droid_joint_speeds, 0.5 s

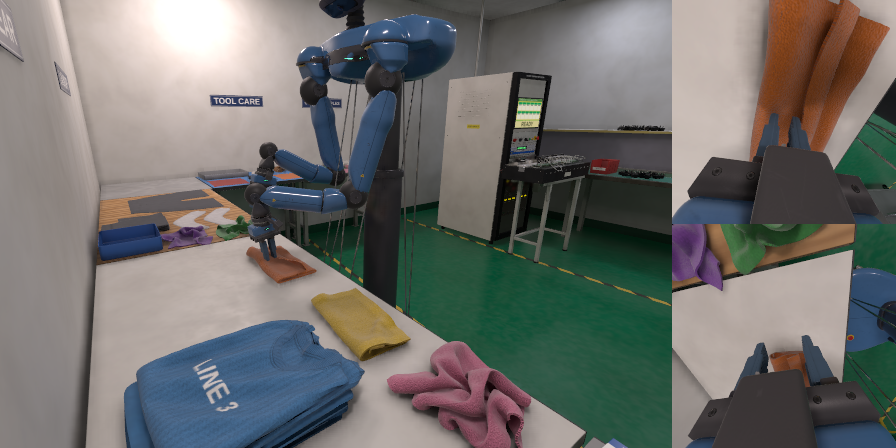R joints 6 -21 139 2 -104 84, 340 -236 941, 26 1 -97, -97 0 -26, 50. L joints -28 8 90 5 -105 -58, 409 23 825, -15 -1 -99, -99 -5 15, 17. Torso joints 727. Base. Camera 819 1080 1278, -52 -80 -29, -84 55 -1

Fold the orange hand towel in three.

[0.00, 0.00, 0.00, 0.00, 0.00, 0.00, 0.47, 0.00, 0.00, -0.13, -0.02, 0.13, -0.01, 0.71, 0.000, 0.000, 0.000, 0.000]
